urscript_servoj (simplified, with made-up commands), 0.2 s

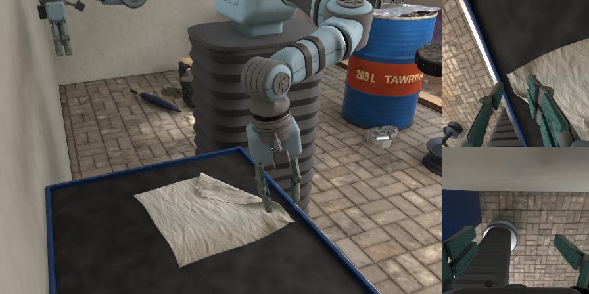R joints 70 0 45 0 -115 0, 553 -211 1126, 0 0 -100, 0 -100 0, 120. L joints -6 78 72 77 -89 -125, 237 598 1019, -17 0 -99, 94 -31 -16, 40. Torso joints 488. Camera 563 1139 1456, -32 -82 -47, -93 37 -2
right: servoj([1.2180, -0.0002, 0.7878, -0.0003, -2.0072, -0.0002])
right: rq_move(0)
left: servoj([-0.1128, 1.3582, 1.2594, 1.3458, -1.5588, -2.1889])
left: rq_move(169)
set_torso([0.488])

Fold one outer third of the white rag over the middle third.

right: servoj([1.2183, -0.0003, 0.7865, -0.0006, -2.0059, -0.0004])
left: servoj([-0.1166, 1.3607, 1.2603, 1.3508, -1.5619, -2.2019])
